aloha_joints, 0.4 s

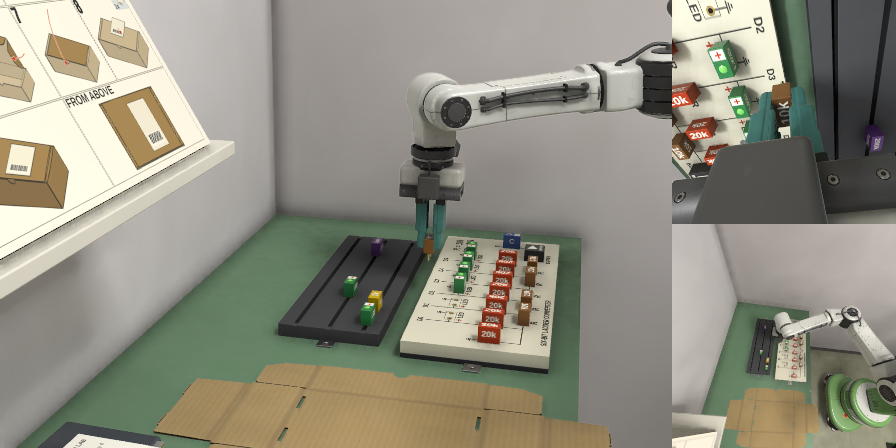R joints 71 91 -96 98 89 -84 -64, 825 -285 69, 1 -1 -100, 100 1 1, 15. Torso joints 360. Base. Camera 615 1076 530, 25 -92 -30, -97 -26 0
[1.242, 1.580, -1.667, 1.706, 1.558, -1.472, -1.114, 0.16, 0.360, 0.000, 0.000, 0.000]

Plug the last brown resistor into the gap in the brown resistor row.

[1.515, 1.589, -1.692, 2.122, 1.523, -1.459, -0.970, 0.00, 0.361, 0.000, 0.000, 0.000]
